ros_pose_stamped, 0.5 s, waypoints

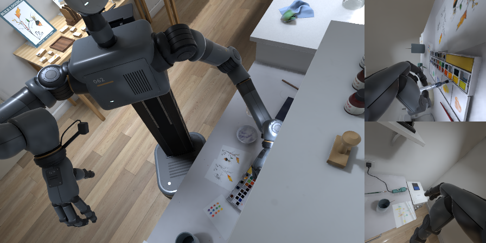R 494 -107 1258, 0 0 -100, 100 0 0, 96, tips 17 -13 122, 29 106 123, 6 107 125, -18 107 121. L 435 422 801, 74 13 -66, -30 94 -15, 1, tips 18 -33 108, 25 -57 109, 6 -44 69, -13 -41 62. Base. Camera 710 230 1796, -56 -9 -82, 17 96 -22
right_pose: {position: {x: 0.4938, y: -0.1069, z: 1.2580}, orientation: {x: -0.707, y: -0.707, z: 0.000, w: 0.000}}
right_gripper: {position: 0.0960}
right_thumb: {thumb_x: 0.0168, thumb_y: -0.0127, thumb_z: 0.1219}
right_index: {index_x: 0.0291, index_y: 0.1060, index_z: 0.1235}
right_middle: {middle_x: 0.0056, middle_y: 0.1070, middle_z: 0.1246}
right_ring: {ring_x: -0.0180, ring_y: 0.1068, ring_z: 0.1211}
left_pose: {position: {x: 0.4350, y: 0.4225, z: 0.8007}, orientation: {x: -0.171, y: 0.895, z: -0.005, w: 0.412}}
left_gripper: {position: 0.0010}
left_thumb: {thumb_x: 0.0176, thumb_y: -0.0331, thumb_z: 0.1078}
left_index: {index_x: 0.0249, index_y: -0.0575, index_z: 0.1089}
left_middle: {middle_x: 0.0056, middle_y: -0.0437, middle_z: 0.0694}
left_ring: {ring_x: -0.0133, ring_y: -0.0412, ring_z: 0.0616}
base: {forward: 0.0000, left: 0.0000, turn_left: 0.000}

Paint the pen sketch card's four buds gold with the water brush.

right_pose: {position: {x: 0.4938, y: -0.1069, z: 1.2579}, orientation: {x: -0.707, y: -0.707, z: 0.000, w: 0.000}}
left_pose: {position: {x: 0.4344, y: 0.4269, z: 0.8003}, orientation: {x: -0.171, y: 0.895, z: -0.004, w: 0.412}}
left_gripper: {position: 0.0003}
left_thumb: {thumb_x: 0.0190, thumb_y: -0.0358, thumb_z: 0.1067}
left_index: {index_x: 0.0250, index_y: -0.0554, index_z: 0.1080}
left_middle: {middle_x: 0.0056, middle_y: -0.0437, middle_z: 0.0701}
left_ring: {ring_x: -0.0132, ring_y: -0.0413, ring_z: 0.0619}
base: {forward: -0.0001, left: 0.0001, turn_left: 0.000}
